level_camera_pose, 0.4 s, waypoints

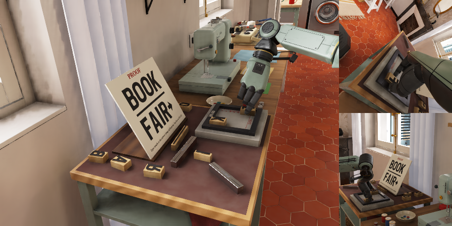R 251 430 888, -23 96 18, -40 8 -91, 13, tips 19 33 148, 20 79 149, 9 53 76, -13 51 68. Base. Camera 484, -3 44 90, 100 6 0
R563608472477596518460508409013t500500500i500500500m500500500r500500500 B500500500

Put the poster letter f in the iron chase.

R563607472477596518460508409020t501494501i499502500
